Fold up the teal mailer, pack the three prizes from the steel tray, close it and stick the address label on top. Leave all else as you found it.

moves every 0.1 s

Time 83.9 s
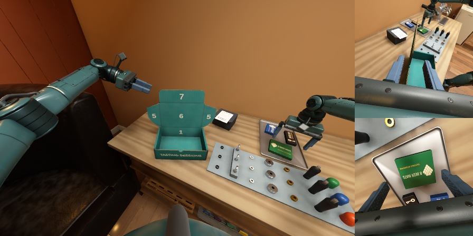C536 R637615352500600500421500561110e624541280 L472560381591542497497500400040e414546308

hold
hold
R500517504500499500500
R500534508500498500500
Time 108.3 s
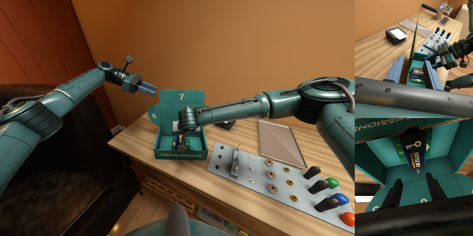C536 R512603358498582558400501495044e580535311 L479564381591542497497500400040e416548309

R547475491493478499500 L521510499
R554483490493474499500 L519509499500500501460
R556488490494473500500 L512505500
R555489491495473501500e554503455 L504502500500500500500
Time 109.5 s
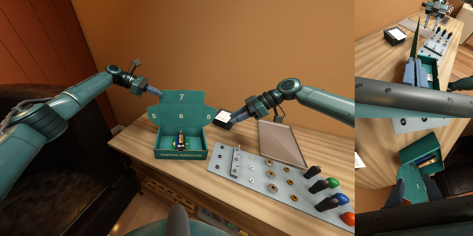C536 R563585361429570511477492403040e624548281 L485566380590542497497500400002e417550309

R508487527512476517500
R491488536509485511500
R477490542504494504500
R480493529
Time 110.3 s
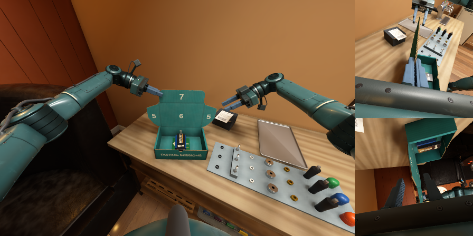C536 R557580376418558502497500400040e605551300 L485566380590542497497500400002e417550309

hold
R500500501
hold
R500500501
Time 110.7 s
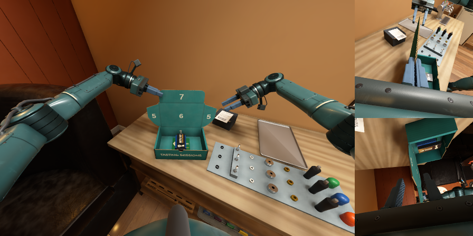C536 R557580377418558502497500400040e605551300 L485566380590542497497500400002e417550309

hold
hold
hold
L500502491510500500500
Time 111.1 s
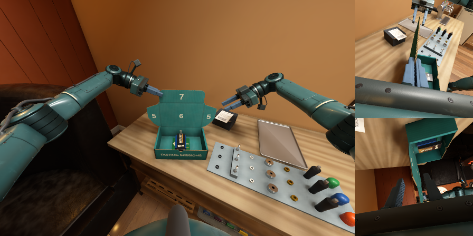C536 R557580377418558502497500400040e605551300 L485566380591542498497502400002e417550309

L499503482520500499500
L498504477525499499500
L498507476530500499500
L499509476536500499500
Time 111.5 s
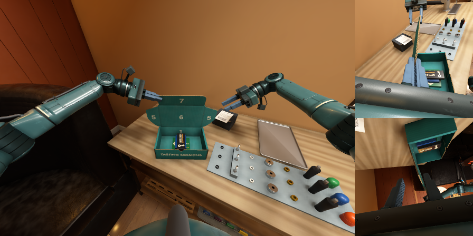C536 R557580377418558502497500400040e605551300 L485568370591538515497542409002e400557299

L498511482539500499500
L498512488540500499500
L499513492540500499500
L500513494540500499500
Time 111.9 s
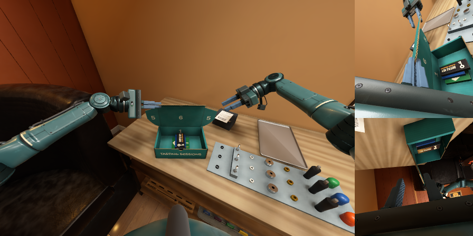C536 R557580377418558502497500400040e605551300 L485572364592521534499586449002e390569287

L500514496540500499500
L500514498540500499500
L500514500541500499500e522550482
L500513501541500499500e531549485
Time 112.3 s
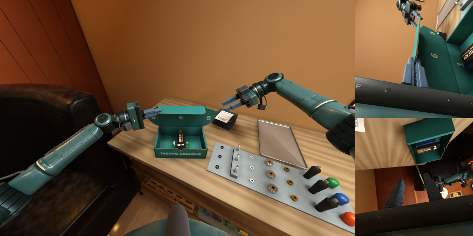C536 R557580377418558502497500400040e605551300 L485578363592498538500600507002e395589279

L500512503541499498500e539546489
L500512505541499498500e544538495
L501512507541499498500e547528502
L501509506537499498500e541517508
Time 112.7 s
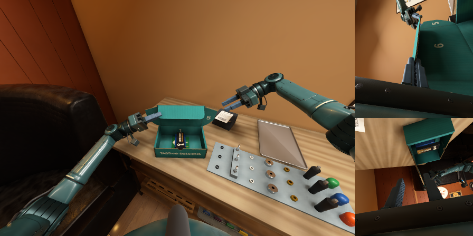C536 R557580377418558502497500400040e605551300 L485583365592475529502579562002e413605277

L501505503523499498500e524508506
hold
hold
hold
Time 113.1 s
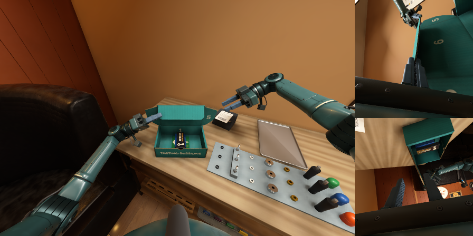C536 R557580377418558502497500400040e605551300 L485584366592471526502570571002e419606278

hold
hold
L501499500
hold
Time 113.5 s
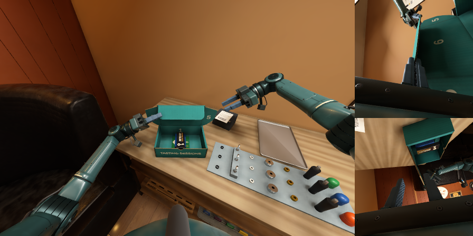C536 R557580377418558502497500400040e605551300 L485584366592471526502570571002e418606278

L501499500
hold
hold
L488498493487500499528
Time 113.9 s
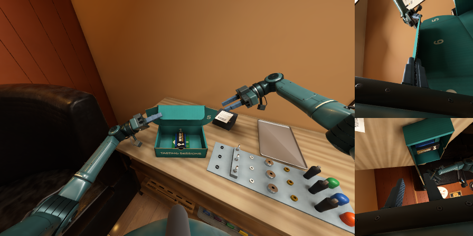C536 R557580377418558502497500400040e605551300 L485584365592471527502572569003e418606278

L475497486475499501538
L462498486479499511500
L457497491490501522500
L464492500498504531500
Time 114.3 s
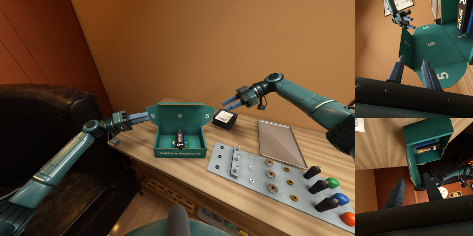C536 R557580377418558502497500400040e605551300 L469583361595501532483585550039e398597272

L475489507503507537500
L479488511504510539500
L479489511503513538500e499447537
L478489511502516537500
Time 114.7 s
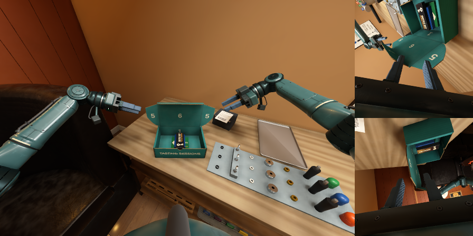C536 R557580377418558502497500400040e605551300 L459578365583552517449562560040e391574285

L480488512502519535500
R500500500500500501500 L487491514506524529500
L495495517511529523500
L506501519518531514500
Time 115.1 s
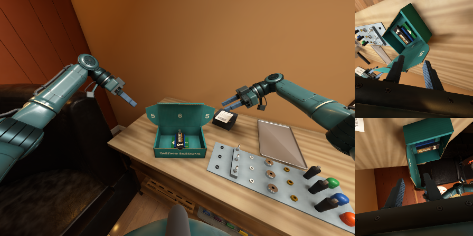C536 R557580377418557502497500400040e605551300 L453575372559581499457533584040e404556302

L514505521523533505500
L517508522524534500500
L517508520522531500500
L511505512515519500500
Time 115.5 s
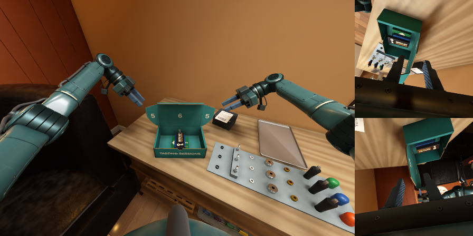C536 R557580377418557502497500400040e605551300 L460578380557582497501502600040e418551309

hold
L500500501
hold
hold
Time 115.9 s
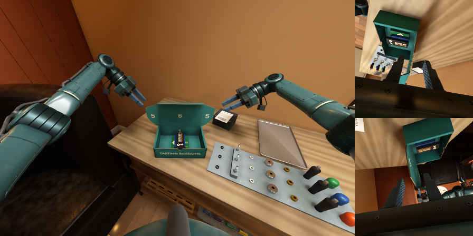C536 R557580377418557502497500400040e605551300 L460578381557582498503500600040e419551310

R491505502501500500500 L506510500501500500500
R482510504 L512522501502499500500
R478513504501499500500 L515527502502498500500e497516498
R479512504502499500500 L514524502502498500460e497513497
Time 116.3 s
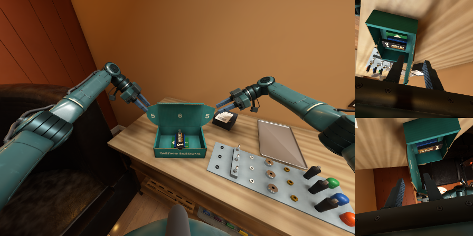C536 R550584378418557503498501400040e603553301 L466587381557582501502497600039e418556309

R479512504502499499500 L509514500
R481511504
R488506502501500500500
R497502500
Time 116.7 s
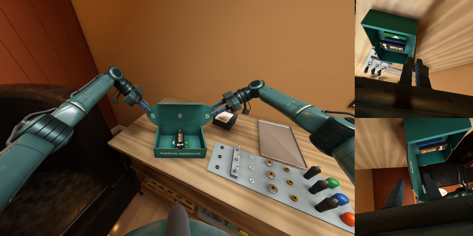C536 R543588379418557503498503400040e600555303 L467589381557582502501497600004e418558309

L500500500
R500500500500500500460
hold
hold
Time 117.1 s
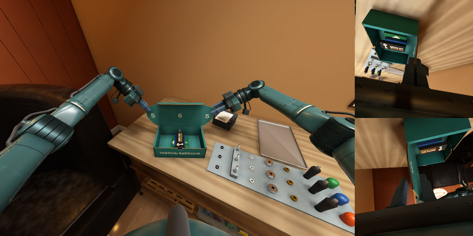C536 R543588379418557503498503400022e600555303 L467589381557582502501497600002e418558309

hold
hold
hold
hold
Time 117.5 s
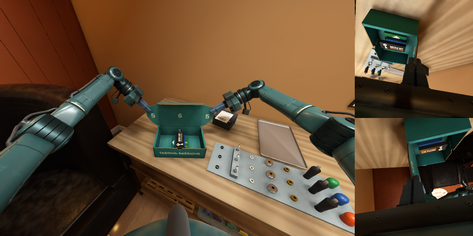C536 R543588379418557503498503400002e600555303 L467589381557582502501496600002e418558309

hold
hold
hold
L499500500
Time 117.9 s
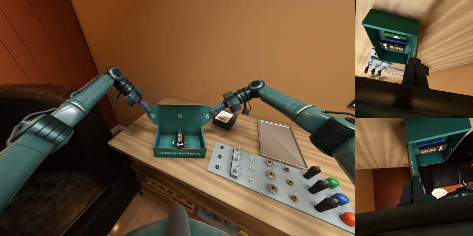C536 R543588379418557503498503400002e600555303 L467589381557582502501496600002e418558309

hold
hold
R500500498500507500506e516497490 L500500498499493499506
R500500496499515500500 L500500496499485498500
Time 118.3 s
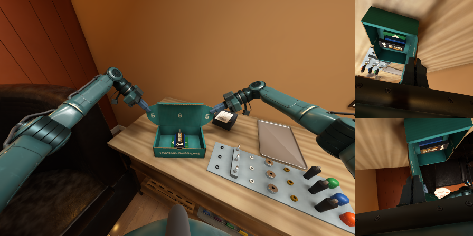C536 R543588379419557509491503400002e602555301 L467589381557582506494497600002e416559308

R499500493499519500500 L501500493499482497500
R499500493499519500500 L501500493500482496500
R498500493500519501500 L502500493501483494500
R497500493500519501500 L502500494501483493500
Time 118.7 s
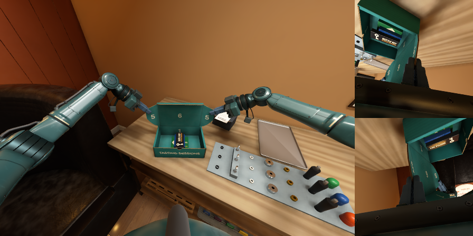C536 R542588376424557532463503407002e615554291 L467589378557579523467496594003e406565301

R496500493500519501500e516487484 L501501494502483493500
R495500493501518501500e512483488 L501501493503483493500
R494500493501517501500 L501501493503484494500
R494501493500516501500 L501501495504485494500
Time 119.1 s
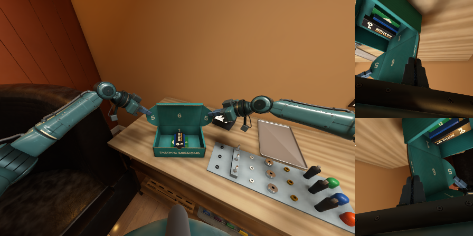C536 R540588373436555553439505421002e621547284 L468589375555572541445495583003e398570294

R493501493500515502500e502483497 L501501496504486494500
R492502494499513502500e500495500 L501501496504487495500
R492502495499512501500e500510501 L502502496504488495500
R492503495499515501500e499521502 L503502496504487495500e496506493
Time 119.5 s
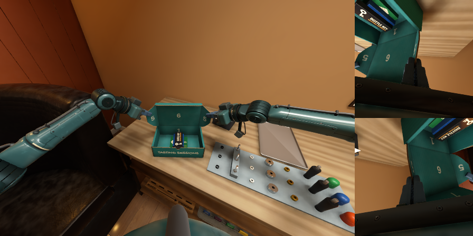C536 R538588371448553567423506436003e622545284 L469588373550565557429494570003e393572289

R490504495499517502500 L503503496504485495500e496507491
R489504496499518502500 L504503496505484495500
R489503496499518502500 L504503496505484495500
R489504497500518502500 L504504497505484495500
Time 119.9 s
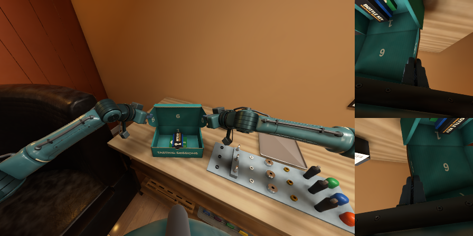C536 R534588369469550581408505461003e619554287 L470589371538558572413494550003e393577286

R488504498500518503500 L505504497505484495500
R489503498500517503500 L505504498504484496500
R488503498499517503500 L505505498504483497500
R488503498499517504500 L505505498503483497500
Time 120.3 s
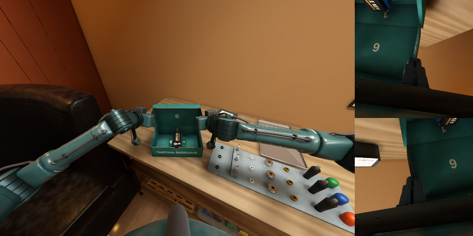C536 R530589367491547588401503488003e609560295 L471589369520550584403497525003e398584286

R487504498499517504500 L505505499502483497500
R487506497501517504500e468510519 L505505499502483498500
R487507495504515503500 L505506499502483498500
R488513489509509503500 L505508497503484497500
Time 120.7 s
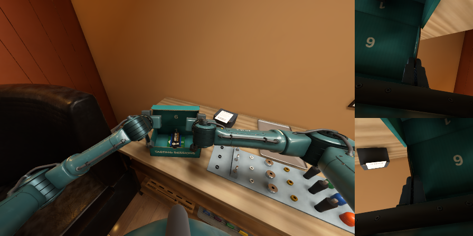C536 R526590365512541591401498514003e596565303 L473590368499545589400501498003e409591289

R489520481513503503500 L503510493505486497500
R491528478512498502500 L500514488509492498500
R493535479509495502500e501521491 L497520483513498498500e488514478
R495540482506493501506e504518490 L496525481512501499506
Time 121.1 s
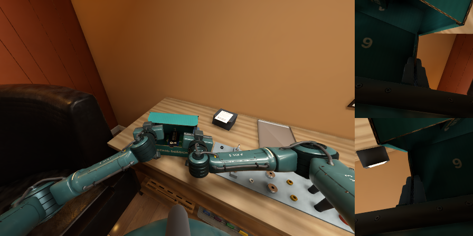C536 R524599357511519597401492512003e593575302 L472596362492529595401508489003e411598284

R498540486503493499500e505517489 L497528483510503500500
R499529492500495499500e504511492 L498530486508503502500
R499515497498497500500 L498531489505504503500
L500522494502503503500
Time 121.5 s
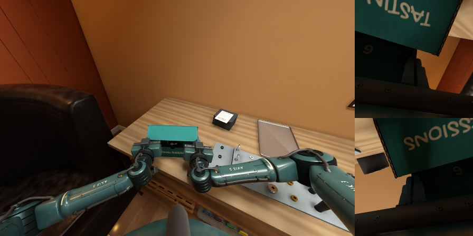C536 R524608354506517598400494507003e594579298 L471606356497516599400508496003e404602273

L501513498499501502500
hold
hold
hold
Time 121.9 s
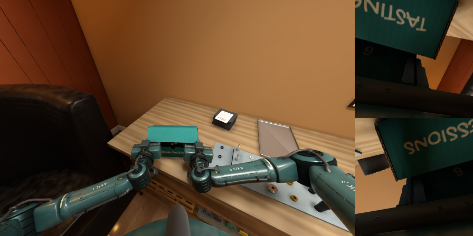C536 R524609354506517598400493507003e594579298 L471607356497515599400508496003e404602271

hold
R499499500500499501519
hold
hold
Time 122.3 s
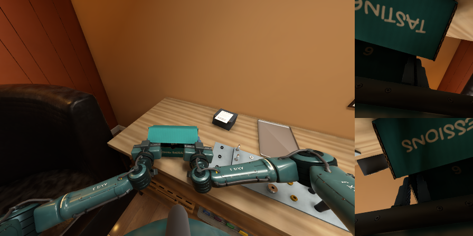C536 R523608354505517598400493506019e594580298 L471608356498516599400508496003e404602271

R501501501499500500500
hold
L500504501498500501500
R501499493
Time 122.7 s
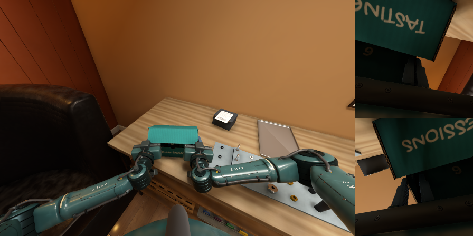C536 R524608354505517598400493506022e594579298 L471608356498516599400508497003e404602271

R501495475498500499500
R512490467491501496500e512494496
R535483474479502491500e530474493
R545480489471497491540
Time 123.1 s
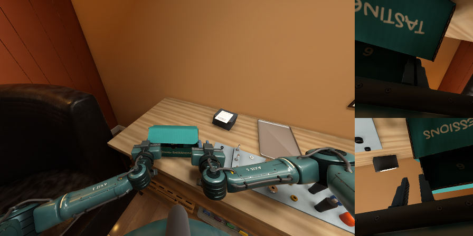C536 R533603342508537592400503507023e601575296 L471608356498516599400508497003e404602271

R538482504471487499540
R526485513474480508540
R516487517481478513540e543472455
R510488518486478515540e528483463
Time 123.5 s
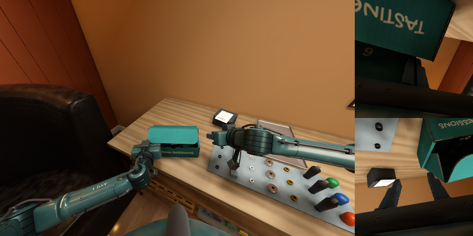C536 R543597348477566572403490479059e623558280 L471608356498516599400508497003e404602271

R506491519488479516540
R502492520491481515540
R500495520492482513537e500500500
R499497520492482513500e494511508
